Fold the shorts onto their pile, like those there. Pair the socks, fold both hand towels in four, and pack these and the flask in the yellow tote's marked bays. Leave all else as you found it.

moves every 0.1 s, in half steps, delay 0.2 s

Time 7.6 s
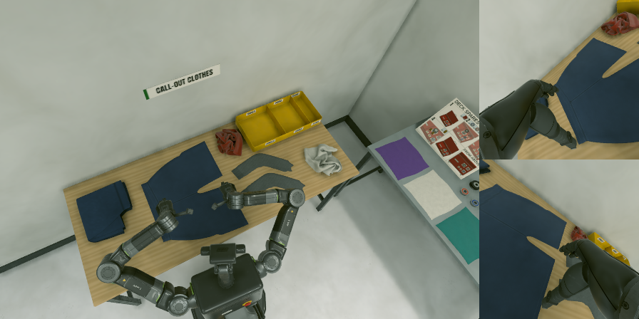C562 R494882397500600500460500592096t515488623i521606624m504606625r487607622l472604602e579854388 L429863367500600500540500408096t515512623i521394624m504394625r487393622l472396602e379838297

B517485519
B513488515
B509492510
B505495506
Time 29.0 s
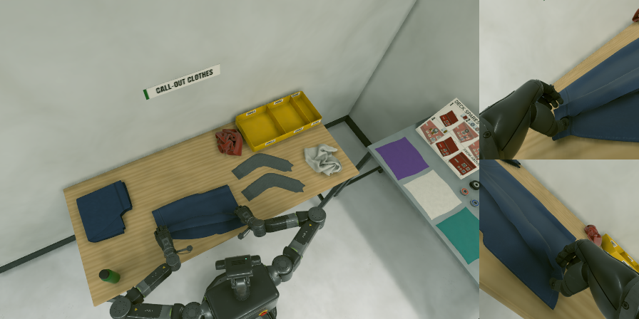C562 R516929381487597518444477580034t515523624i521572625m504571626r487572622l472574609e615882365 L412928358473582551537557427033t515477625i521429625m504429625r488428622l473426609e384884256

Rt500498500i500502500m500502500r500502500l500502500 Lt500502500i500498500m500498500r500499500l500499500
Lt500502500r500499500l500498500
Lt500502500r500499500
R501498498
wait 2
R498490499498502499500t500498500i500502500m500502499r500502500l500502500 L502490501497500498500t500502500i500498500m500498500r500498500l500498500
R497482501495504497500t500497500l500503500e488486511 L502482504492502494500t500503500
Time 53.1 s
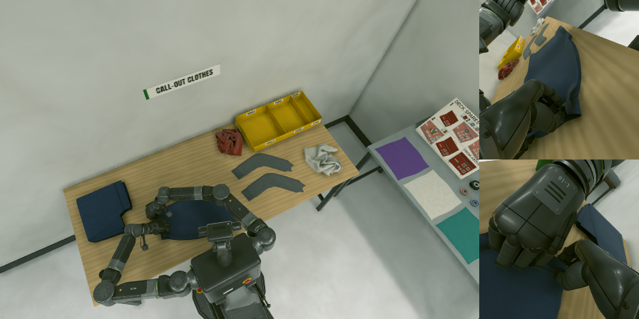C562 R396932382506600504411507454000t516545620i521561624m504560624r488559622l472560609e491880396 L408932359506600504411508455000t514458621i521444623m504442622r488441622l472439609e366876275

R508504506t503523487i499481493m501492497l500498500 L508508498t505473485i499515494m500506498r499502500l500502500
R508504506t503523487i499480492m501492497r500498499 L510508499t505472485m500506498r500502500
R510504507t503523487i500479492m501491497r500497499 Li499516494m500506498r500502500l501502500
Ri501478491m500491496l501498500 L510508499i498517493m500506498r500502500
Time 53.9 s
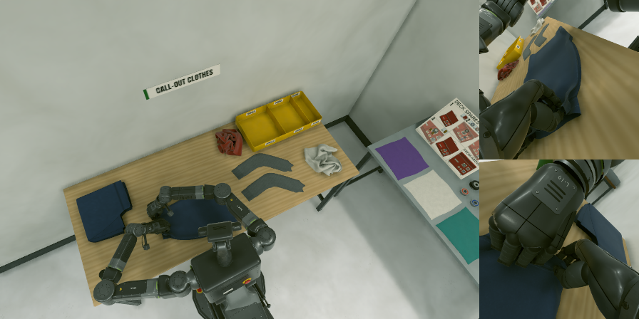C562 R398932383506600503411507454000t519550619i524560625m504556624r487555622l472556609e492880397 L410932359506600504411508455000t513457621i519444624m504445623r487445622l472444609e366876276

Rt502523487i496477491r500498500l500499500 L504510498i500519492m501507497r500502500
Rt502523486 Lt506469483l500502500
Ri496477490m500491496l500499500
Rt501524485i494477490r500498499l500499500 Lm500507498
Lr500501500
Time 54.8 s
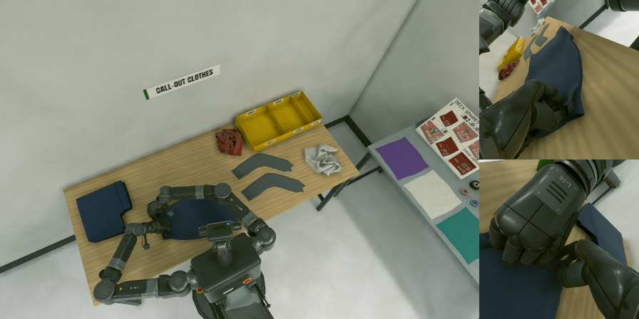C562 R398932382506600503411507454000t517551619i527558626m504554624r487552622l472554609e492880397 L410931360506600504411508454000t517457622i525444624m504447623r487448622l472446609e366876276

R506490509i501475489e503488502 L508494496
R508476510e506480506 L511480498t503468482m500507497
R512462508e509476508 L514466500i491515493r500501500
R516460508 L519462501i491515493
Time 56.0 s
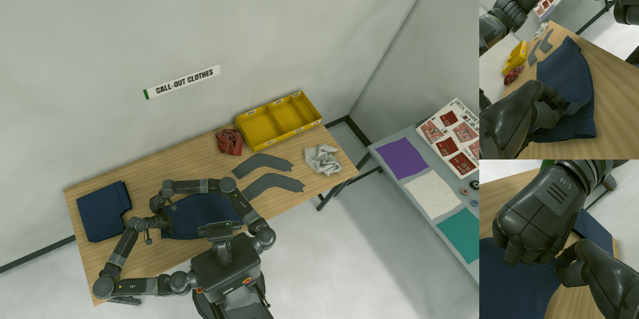C562 R405915386507600504411508454000t516551619i520560626m504555625r487552622l472553609e500871403 L417915363506600504411507455000t512452621i524447625m503444625r487449622l472448609e365872281

Lm502512495
hold
Li496520490
hold
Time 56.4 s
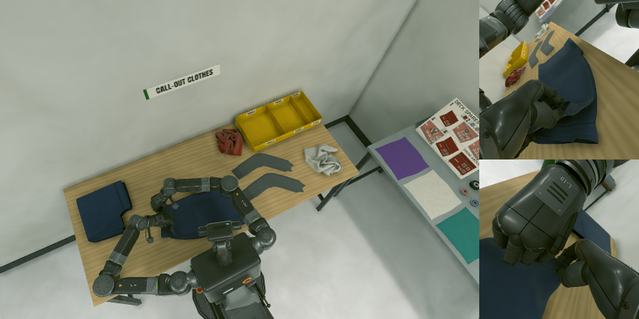C562 R406914387507600504411508454000t516551619i520560626m504555625r487552622l472553609e500870404 L418914364506600504411507455000t512452621i523446625m503444625r487449622l473449609e365872282

L505500496
R501498503 L502504494
R499502502 L496512492
R497506501 L491518492
R497510501 L489524491
R496512499 L488528489
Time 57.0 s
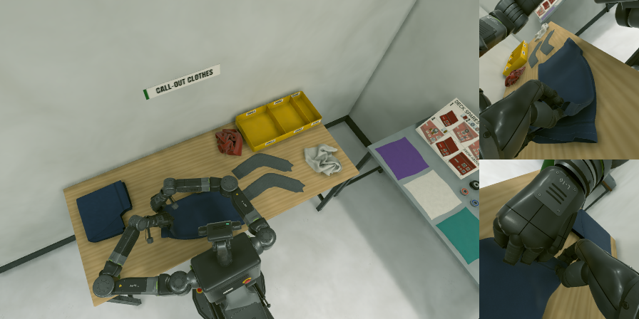C562 R406915386507600503411508454000t516551619i520560626m504555625r487552622l472553609e500871403 L416916363506600504411507455000t512452621i523446625m503444625r487449622l473449609e365873281

R492516497 L486532486e501502484
R489518498e485504490 L486536486
R488520497 L486538486
R488518497 L488538485
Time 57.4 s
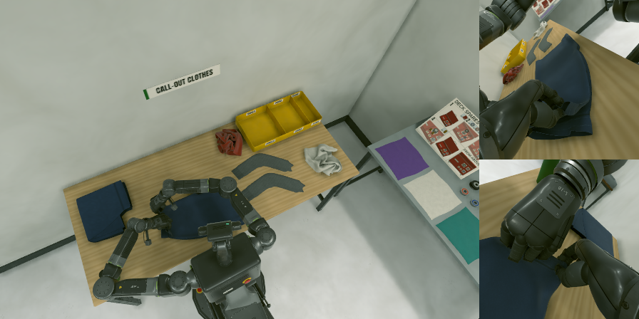C562 R404919385507600503412508454000t516551619i520560626m504555625r487552622l472553609e498873402 L413922362506600504411507455000t512452621i523446625m502444625r487449623l473449609e366874278

R488516497 L489534483
R492508502 L491520484t506481490i497514494m502509497r500500499l499498500
Rr500499500 L494508487t504498499i498504498m502503499r500496499l499494500
L498504489t503514503i498493500m502495500r501492499l500491500
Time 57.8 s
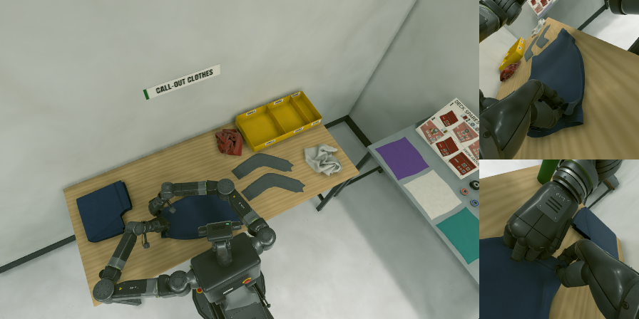C562 R401924384507600503412508454000t516551619i520560626m504555625r487552622l472553609e496875400 L409929360506600505411507455000t512452621i523446625m502444625r487448622l473448609e366875275

L498504489t503512503i497497500m501499500r501495499l500494500
L496500492t503517503i497492500m501494500r501492500l500492500
L496496495t501508501i499496500m500497500r500497500l500496500
L495494497t500508500i500493500m500492500r500493500l500492500
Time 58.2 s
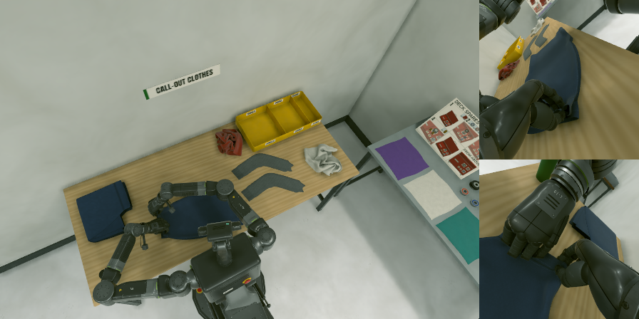C562 R401923385507600504411508454000t516551619i520560626m504555625r487551622l472553609e496874400 L408930358506600503411507455010t515466624i521441625m504440625r488440621l472439609e366875274

L497494498t500501500i501498500m500498500r500498500l500497500
L497494498t500505500i501494500m500494500r500493500l500493500
L498494496t500502500i500497500m500498500r500497500l500497500
L497492498501500498500t500507500i500492500m500492500r500492500l500492500
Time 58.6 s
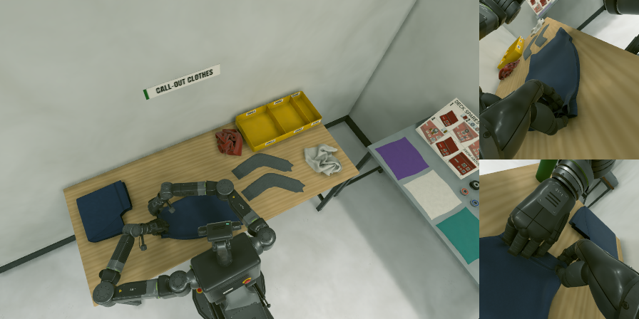C562 R401923385507600504411508454000t516551619i520560626m504555625r487551622l472553609e496874400 L407929358506600503411507455023t515472624i521434625m504434625r488434622l472432609e366875273

L498490499503500495500t500502500i500498500m500498500r500498500l500498500
L497488501504500493500t500506500i500494500m500494500r500494500l501494500
L496484502503500492500t500502500i500498500m500498500r500498500l501498500
L496480502503500492500t500507500i500493500m500493500r500493500l500493500
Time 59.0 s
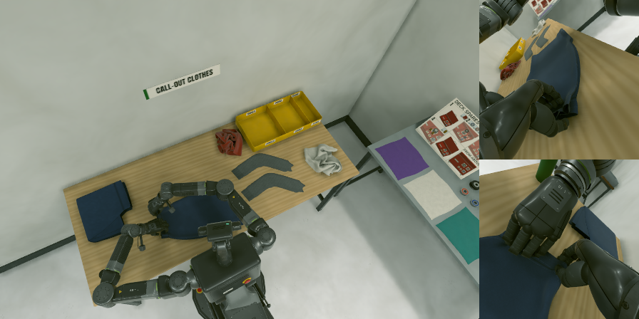C562 R401923385507600504411508454000t516551619i520560626m504555625r487551622l472553609e496874400 L406928358509599505411511455034t515478624i521428625m504428625r488428622l472426609e366875272

L496480502504500493500t500502500i500498500m500498500r500498500l500498500
L496484502503500495500t500507500i500494500m500494500r500494500l500494500
L499486502502500497500t500510500i500491500m500491500r500491500l500491500
L502492501501500498500t500509500i500492500r500492500
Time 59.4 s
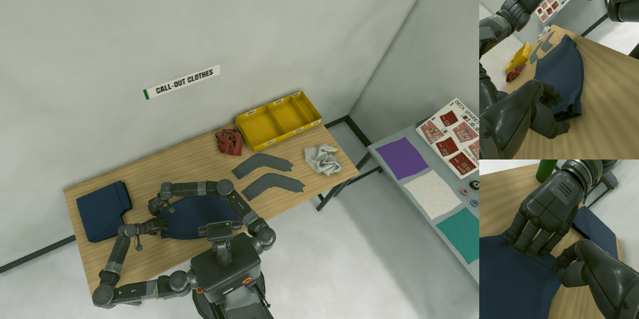C562 R401923385507600504411508454000t516551619i520560626m504555625r487551622l472553609e496874400 L405924358514599507412516455044t515482624i521423625m504424625r488423622l472421609e366875271

L502496501
hold
hold
hold
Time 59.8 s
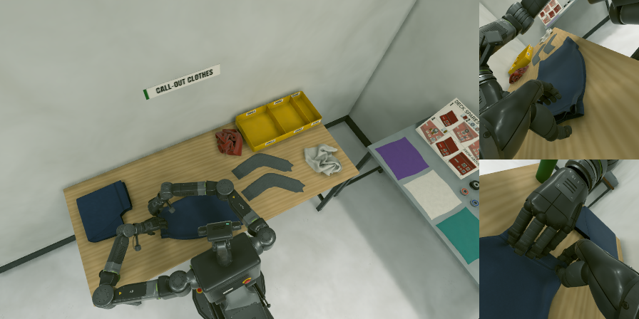C562 R401923385507600504411508454000t516551619i520560626m504555625r487551622l472553609e496874400 L404923359515598508412517455062t515491624i521415625m504415625r488414622l472412609e366875271

hold
hold
L504498498
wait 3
L504502498
L505506496
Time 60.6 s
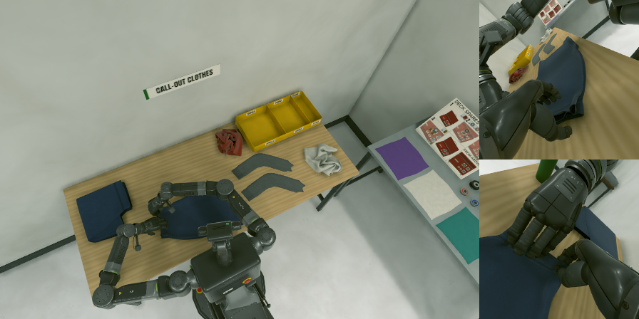C562 R401923385507600504411508454000t516551619i520560626m504555625r487551622l472553609e496874400 L405923359515598508412517455062t515492624i521415625m504415625r488414622l472412609e367875271

L507512493499500502500
L508516491
L509518494499500502500
L505518496
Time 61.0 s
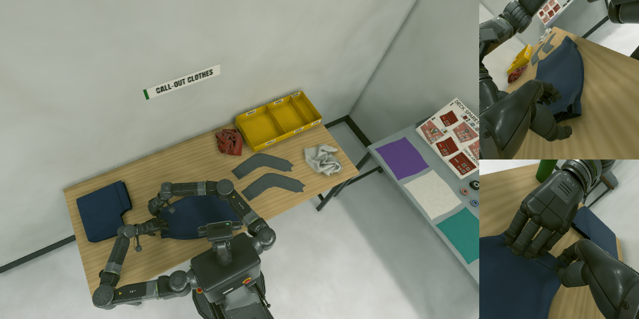C562 R401923385507600504411508454000t516551619i520560626m504555625r487551622l472553609e496874400 L406927357515599507412516455062t515492624i521415625m504415625r488414622l472412609e367875270

L504520498
L503520499
L503514499
L501512498
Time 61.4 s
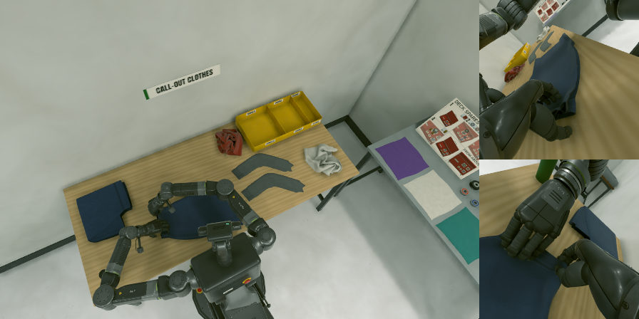C562 R401923385507600504411508454000t516551619i520560626m504555625r487551622l472553609e496874400 L406931357514599507412516455062t515492624i521415625m504415625r488414622l472412609e367876270

L503512499500500500500
hold
hold
hold
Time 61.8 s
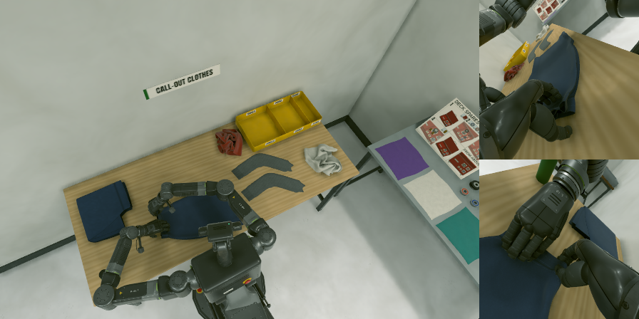C562 R401923384507600504411508454000t516551619i520560626m504555625r487551622l472553609e495875400 L406931357513599507412514455062t516492624i521415625m504415625r488414622l472412609e367876271

Lt499498500i500502500m500502500r500502500l500502500
L506512499t499493500i500504500r500506500l500507500
L507512500t500481499i500509500m500505500r500506500
L509512501t501473497i500512499m500506499
L513512502t502461492i499516498m500509499r500503500l500502500
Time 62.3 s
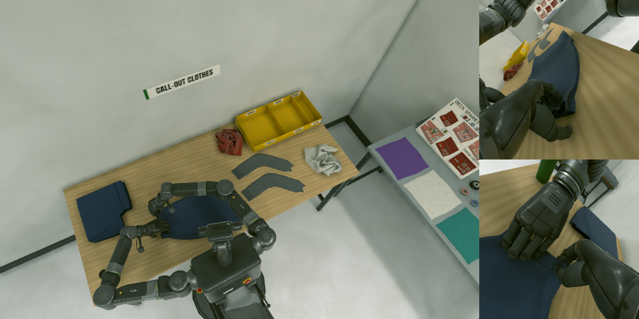C562 R401923384507600504411508454000t516551619i520560626m504555625r487551622l472553609e495875400 L406931357512599507412514454058t516491624i521420625m504417625r488419622l472418609e367876271

L513510502t502468491i499515497m500511498r500506500l500506500
L509502501t498517503i500495501m500501501r500502500l500502500
L506502499t498529507i501492502m500500502r500502500l500502500
L506502499t498532505i501491502r500501500
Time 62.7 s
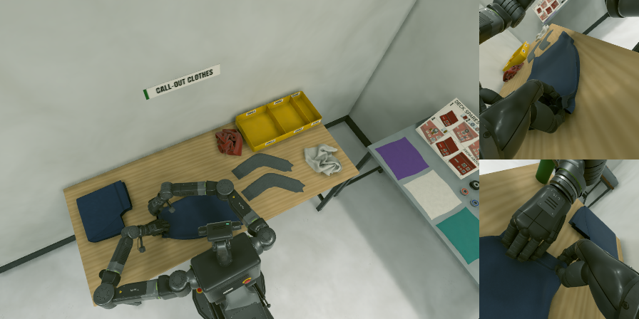C562 R401923385507600504411508454000t516551619i520560626m504555625r487551622l472553609e496874400 L408932358514599507412516455015t516460619i520432624m504427624r488424622l472423609e366877272

L506504499t499522503i501497501m500502501r500504500l500503500
L504506501t499520502i500502500r500503500
L503508499t500502501i500504499m500502499r500504500l500504500
L503510499t501485497i499510498m500504498r500504500l500504500
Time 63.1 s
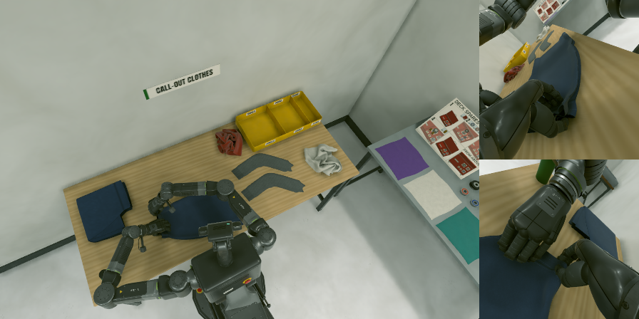C562 R401923385507600504411508454000t516551619i520560626m504555625r487551622l472553609e496874400 L409931359514599507412516455036t516478624i521425626m504428626r488427622l472425609e366877272

L506510499t501478494i499512497m500505498
L509508501t503468489i499515496m500508498r500503500l500503500
L511502502t503471487i500516495m500510498r500504500l500504500
Lt503478490i500514496m500509498r500504500l500504500
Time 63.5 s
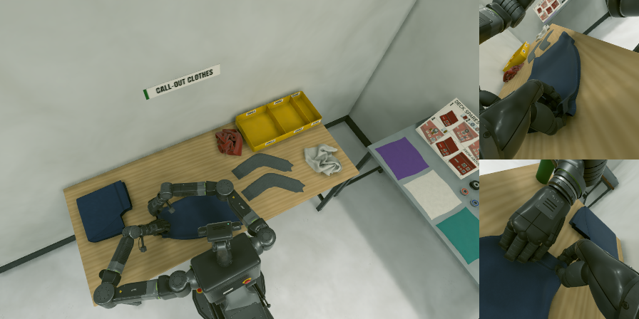C562 R401923384507600504411508454000t516551619i520560626m504555625r487551622l472553609e495875400 L409932359514599507412516455010t516459619i520436623m504433623r488431622l472429609e366877273

L507502500i500515496m500508498r500504500l500504500
L507504500t502484492i499516495m501507498r500504500l501504500
L507504500t502483491i499517494m501508498r500504500l501504500
L506504502t502482490i499518494r500503500l500504500
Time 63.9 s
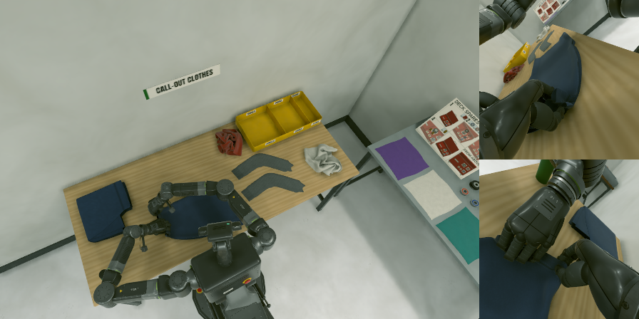C562 R401923384507600504411508454000t516551619i520560626m504555625r487551622l472553609e496874400 L410932359514599508412516455000t518452618i521437624m504439623r488437622l472435609e366877273

L508504503t502481490m500507498r500503500
L509504501t502480490i499519494m500508498l500502500
L507504500t502479489r500502500
L506504502i500520492m500508497r500502500l500502500
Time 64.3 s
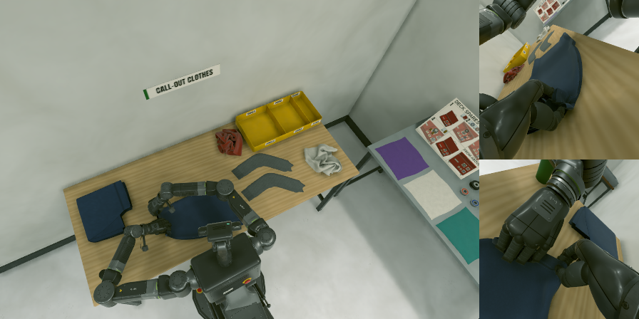C562 R401923384507600504411508454000t516551619i520560626m504555625r487551622l472553609e496874400 L411932360514599508412516455000t518452619i520437624m504440623r488440622l472438609e366878274

L508506503t502478488i500521492m500509497r500502500l500502500
L508506503r500502500
L509506501l500501500
Lt502477487i501522492r500502500l500501500
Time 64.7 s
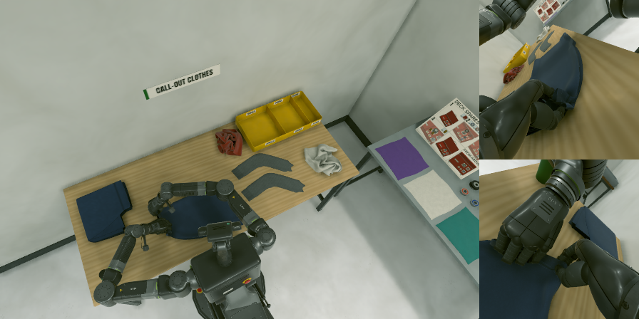C562 R401923384507600504411508454000t516551619i520560626m504555625r487551622l472553609e496874400 L412932360514599508412516455000t517452619i519437625m503442624r488443622l472441609e366878274

Ll500501500
Lt502477487
Li498523491m501509496l500501500
hold
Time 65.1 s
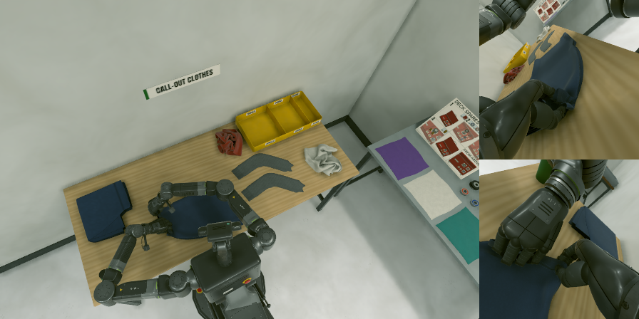C562 R401923384507600504411508454000t516551619i520560626m504555625r487551622l472553609e496874400 L412932360514599508412516455000t519452619i522437625m504442624r488444622l472442609e366878275

Lr500501500
Lt501476486l500501500
hold
Lm501509496
R503496499 L504502498e499492502
R504494501 L505494496498500503500
R508492503 L509482497497500505500i499524491
R511488505 L514470497496500507500r500501500
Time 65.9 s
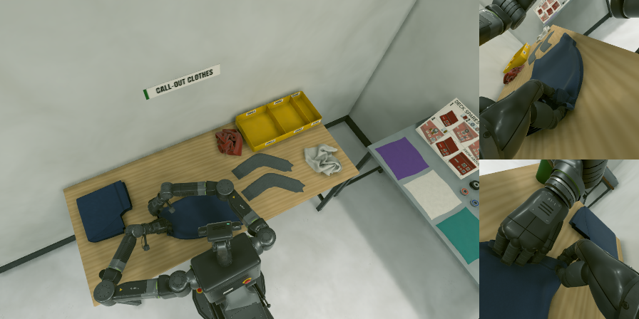C562 R401923385507600504411508454000t516551619i520560626m504555625r487551622l472553609e496874400 L413931360513599507412515455000t519451619i521437626m504443624r488445622l472443609e366876275

R514486504 L516462498496500507500m501509496l500501500
R514484504 L514460500498500506500t501476486i498524490
R513482506 L516462501497500505500r500501500
R514480507 L518462505498500503500t500475485i496524490m500510496
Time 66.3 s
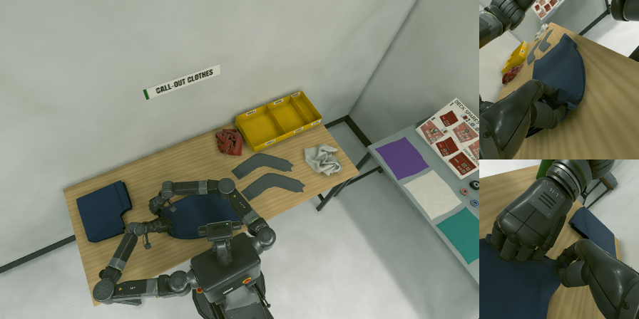C562 R403921385507600504411508454000t516551619i520560626m504555625r487551622l472553609e498873402 L415925360509599505412511455000t520452620i524437626m505443624r488445622l472444610e366874276

R515478510 L520464506498500503500r500502499
R517474511 L524464507
R513476509 L523468506499500502500i499525490
R512482508 L518476505499500502500
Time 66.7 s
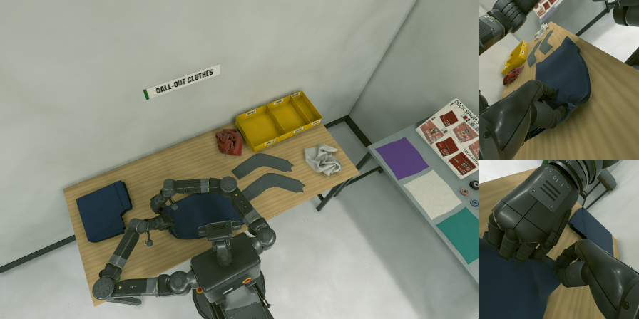C562 R406916387507600504411508454000t516551619i520560626m504555625r487551622l472553609e500871404 L419916362507600504411508454000t518451620i519437626m504446624r487446622l472444609e365872280

R507488507 L513484502
Ll500501500
hold
hold
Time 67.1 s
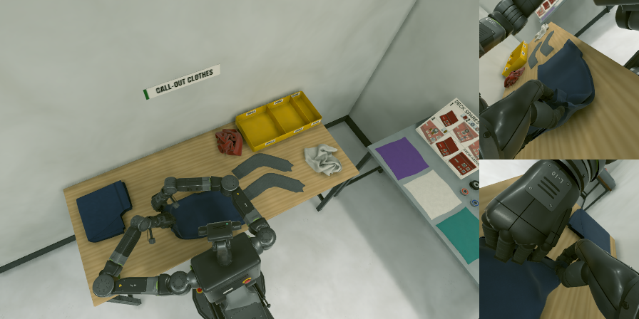C562 R407914388507600503411508454000t516551619i520560626m504555625r487551622l472553609e501870404 L420914363506600503411507454000t518450619i516437626m504446624r487446621l472445609e365871282

R508486506499500502500 L512486501
R518472509 L521472504499500502500
R528458516499502504500e526478515 L531458508
R536452522499502504500e536474519 L538450511498500503500
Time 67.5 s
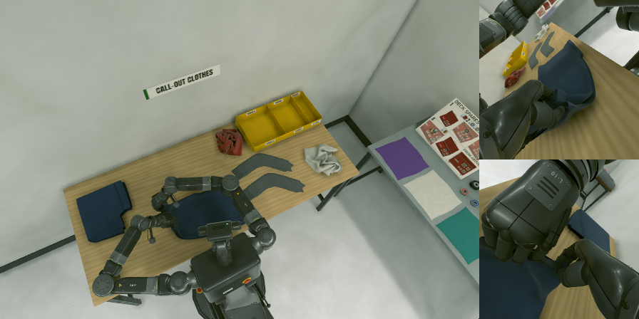C562 R409911389506600503412507454000t516551619i520560626m504555625r487551622l472553609e503869405 L422911364506600503411506454000t518450619i516437626m504446624r487446621l472445609e365871284

R544446524499500504500 L548446515
R547448527497500505500 L553448518498500503500e506466549
R551452529497500505500 L556452520
R556458532498500506500 L559456523498500503500
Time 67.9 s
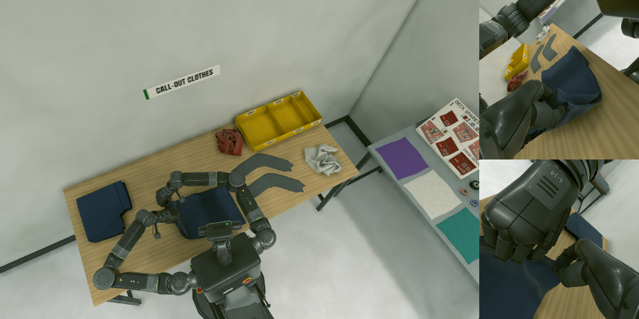C562 R418900393503600501411503454000t516551619i520560626m504555625r487551622l472553609e512865410 L431900368503600502411504454000t518450619i516437626m504446624r487446621l472445609e366865293

R559464534497502508500 L563464525497500505500
R562468536496502509500 L564468526498500506500
R565472536495500511500 L568472528498502506500
R567476537495500511500e574508515 L572474529496502507500e534460575
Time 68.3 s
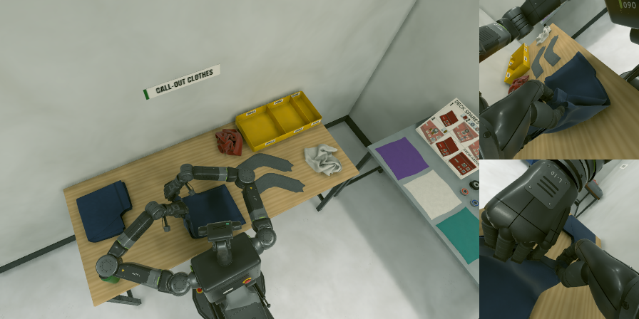C562 R428894399498600499411497454000t516551619i520560626m504555625r487551622l472553609e525865415 L442894373500600500411500454000t518450619i516437626m504446624r487446621l472445609e369859307

R570480539495500511500 L574476530496500507500
R570482539495502511500 L574480530498500506500
R570488539495502511500 L574488530498500506500
R568494538495500511500 L573494531496500507500
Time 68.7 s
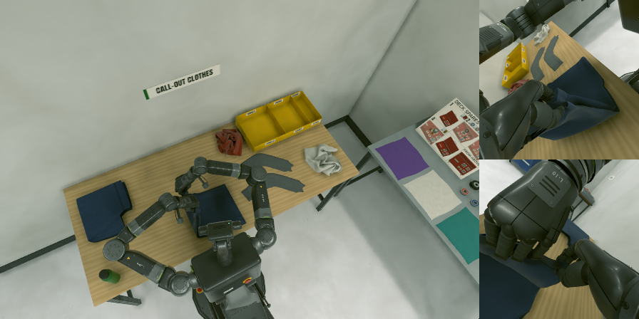C562 R444889407489599494412487455000t516551619i520560626m504555625r487551622l472553609e541867417 L457890381495600497411494455000t518450619i516437626m504446624r487446621l472445609e378851322

R568504538494500513500 L571502530496500507500e558470565
R567512537492500512500 L570510528497500508500
R565518536494500513500e569530490 L570518528497500508500
R565526536494502513500e569532486 L569524529496500509500
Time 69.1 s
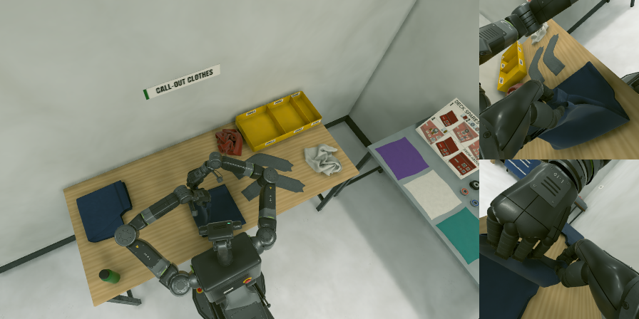C562 R458891414480597489414478455000t516551619i520560626m504555625r487551622l472553609e556874417 L471891388489599494412487455000t518451619i516437626m504446624r487446621l472445609e389846336

R565530536494502513500e567534482 L568526528496500509500
R563530535493500514500e561534480 L566528527497500508500
R560532533493500514500 L563532525497500508500
R556536532494502513500 L561534524496500507500
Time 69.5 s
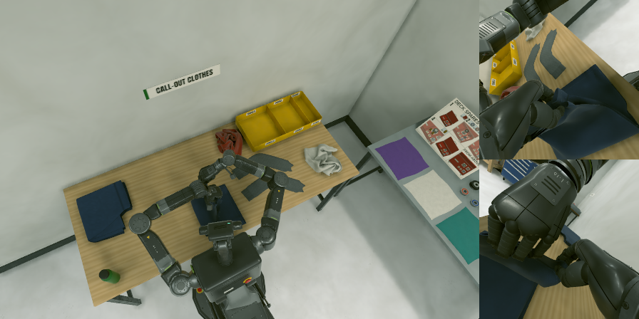C562 R470896420472595485416468456000t516552619i520560626m504555625r487551622l472553609e571880413 L483897394483598491413481455000t518451620i516437626m504446624r487446621l472445609e403845348

R554540531494502513500 L559538523496500507500
R554544531494500513500 L558544522497502508500
R552548530494500513500 L556546520497502508500e567542540
R549550528494500513500 L553550521497500508500
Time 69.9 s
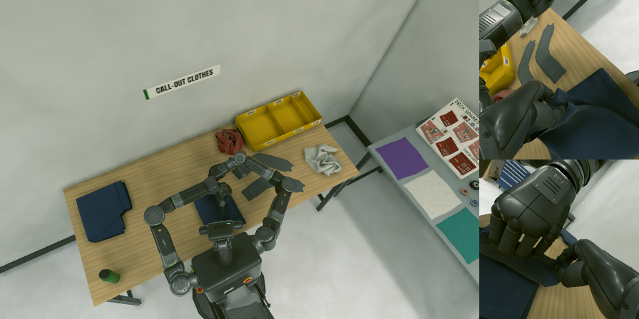C562 R482905426463591481419458458000t516552619i520560626m504555625r487551622l472553609e581887408 L495905400477597488414474456000t518451620i516437626m504446624r487446621l472445609e417848357

R546554525495502511500 L550552519497500505500e563556532
R542554523496502509500 L547552517497500505500i504525490e558554524
R536552522497500508500 L542552513499500504500e554550519
R531548518497500508500 L537548510499500504500t500475485r500501500e551552514
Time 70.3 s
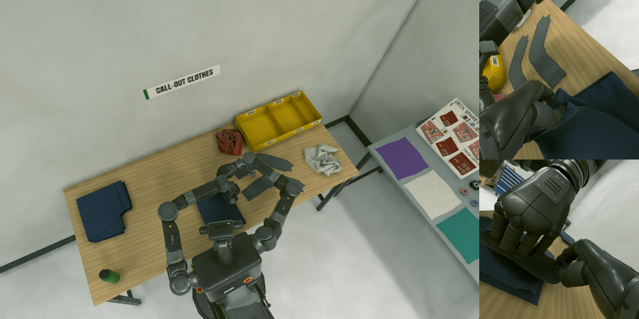C562 R492916431456587477423450460000t516552619i520560626m504555625r487551622l472553609e587893404 L504916405472595485416468457000t520450620i521437626m504446624r487446621l472445609e430859363

R522540514498502506500 L528540504m501508495l501501500
R515532510498502503500 L522530503499502502500i489519492m501509496r500502500
R507518507 L513516499
Li491521491
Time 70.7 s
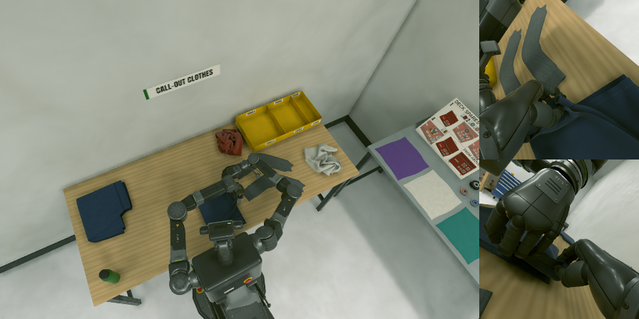C562 R497925434452584475425446461000t516552619i520560626m504555625r487551622l472553609e588896402 L510925408469594484417465457000t517449619i529442625m504445624r487446622l473445610e438867365

Li495525490l500501500
L503498495t504476485i495525489
R497498501 Li496526489r500502500
Li498528488l500501500
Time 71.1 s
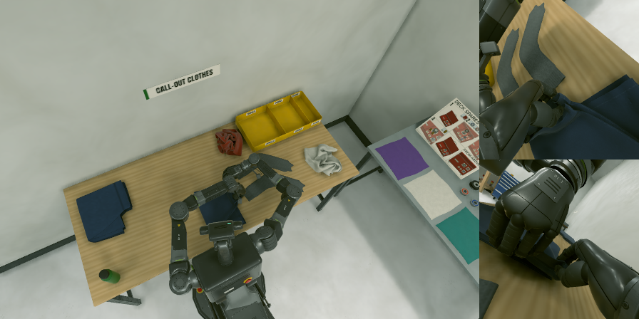C562 R497926434452584475425446461000t516552619i520560626m504555625r487551622l472553609e588896402 L510926408469594484417465457000t517448619i523437627m503446624r487447622l473446610e438867366

Lm501509495
hold
hold
R499498502502502497500t503520489i499477490m501491495 L503498495502500497500t503480488i498526489m502507496
R502500504504502493500t501506498i500485495m501495498r501502500l500503500 L508500496502500494500t501493497i499519494m501503498r500499499l500498500
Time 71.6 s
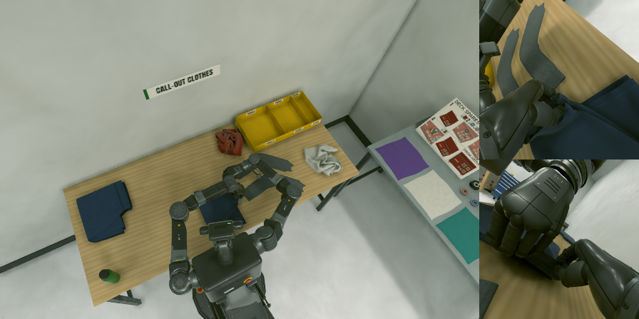C562 R497926434452584475425446461000t516552619i520560626m504555625r487551622l472553609e588896402 L510926408469594484417465457000t517448619i521436627m503447624r487448622l472447610e439867366

R504500505508500488500t498488504i499496498m500502499r501507500l500506500 L509502497504500491500t499512504i501508498m501496501r500493499l500492500
R507502504509500482500t497486505i498497499m500501500r500505500 L511502498505500489500t498514505i502508498m501496501r501495499l500495500
R507500504511502481500t497479505i498501499m500507500r500508500l501507500 L513500499506500487500t496520504i499504498m501491501r501492500l500495499
R508498503511500481500t498485503i499503500m500505501r500504500l500504500 L509498501507500486500t497515502r500496500l500496500
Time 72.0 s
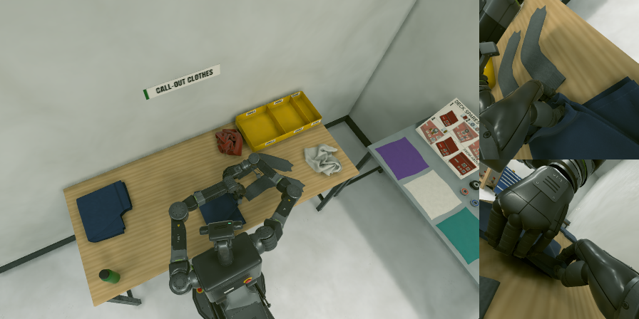C562 R499926435458588478422452460000t517546621i522559626m504556625r488555622l472557609e588894403 L512927408473595486415470456000t518454622i522438627m504445625r487444621l472442610e437869365

R506496502509500482500t500492500i500505500m500506500r500506500l500506500 L508498503509500487500t498513501i499497499m500494500r500495500l500494500
R504496501509500482500t500498499i500504500l500505500e500480507 L505498503509500487500t500504500i500496500r500496500l500495500
R504496501509500482500t501499499i500504500m500504500r500505500l500506500 L506498502507500486500t501502500i500494501m500496500r500494500l500494500
R506496502511500481500t500498500i500505500m500504500r500505500l500505500 L504498501507500486500i500494501l500495500
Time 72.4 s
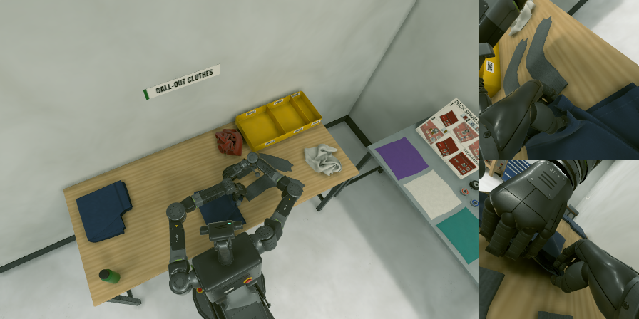C562 R501927436470594484416466457019t515529625i521562625m504562625r487562622l472564609e588891404 L515927409482598491413480455020t514473625i521439625m504437625r488438621l472436609e433871365

R506496499509500482500t500496500i500505500m500505500r500505500l500505500 L504496501507500486500t500503500i500494500m500495500r500495500l500494500
R506496499509500482500t500495500i500505500m500506500r500505500l500504500 L507496500506500487500t500504500i500495500m500495500r500495500
R507498500509500482500t500495500i500504500r500504500l500504500 L509498501506500487500l500496500
R508496503509500482500t500496500i500504500m500505500r500504500l500504500 L509498504507500486500t500503500i500496500m500496500r500496500l500497500
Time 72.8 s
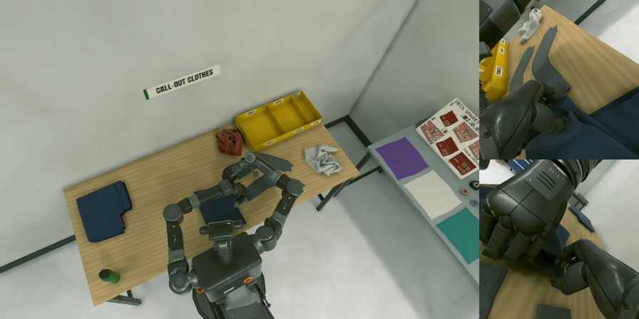C562 R503927437485598492412483455029t515525624i521569625m504569625r487569622l472571609e587888405 L517927410494600497411493454030t515475625i521431625m504431625r488430621l472429609e429874364

R511496505511500481500t500495500i500504500m500504500r500504500l500505500 L511498505507500486500t500504500i500496500m500497500r500496500l500496500
R513496506512500479500t500497500i500503500m500503500l500503500 L514498504507500486500i500496500m500497500e497510498
R516498506512500479500t500495500i500505500m500504500r500505500l500505500 L517498507508500488500t500504500i500497500m500497500r500497500l500496500e501510498
R517496507511500481500t500499500i500502500m500502500r500502500l500502500 L517498507508500488500t500502500r500499500l500498500e504514501
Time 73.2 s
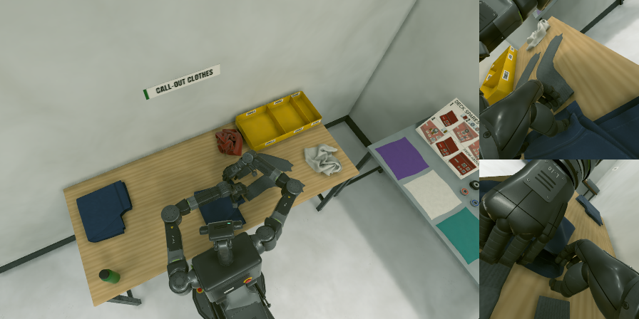C562 R506927439499600499411499455039t515520624i521574625m504574625r487574622l472576609e586885406 L520927412504600501411504454038t515479625i521426626m504426625r488425621l472424609e427877363

R516498506508500484500t500495500i500504500m500504500r500505500l500504500 L516498506505500489500t500505500i500496500m500496500r500496500l500496500
R514496504507500486500i500503500 L513498506504500491500i500496500m500496500r500496500l500496500
R509498501504500491500 L508498503503500495500
Rm500501500
